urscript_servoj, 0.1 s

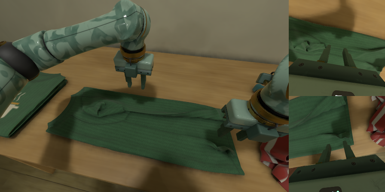R joints 98 50 -74 136 134 -124 129, 395 -178 926, 9 1 -100, 0 -100 -1, 39. L joints 99 30 -75 102 129 -128 117, 523 116 935, 9 0 -100, 0 -100 0, 39. Torso joints 215. Base. Head 12 48. Camera 199 19 1246, 66 14 -74, 21 -98 0
servoj([1.7149, 0.8691, -1.2953, 2.3738, 2.3360, -2.1641, 2.2488]) # right
rq_move(165) # right
servoj([1.7295, 0.5157, -1.3031, 1.7851, 2.2587, -2.2330, 2.0398]) # left
rq_move(165) # left
set_torso([0.215])
set_base([0.000, 0.000, 0.0000])
set_head([0.2087, 0.8362])

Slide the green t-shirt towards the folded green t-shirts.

servoj([1.7141, 0.8705, -1.2939, 2.3747, 2.3352, -2.1630, 2.2477]) # right
servoj([1.7306, 0.5152, -1.3042, 1.7853, 2.2590, -2.2335, 2.0414]) # left
set_base([0.001, -0.042, 0.0023])
set_head([0.2110, 0.8362])
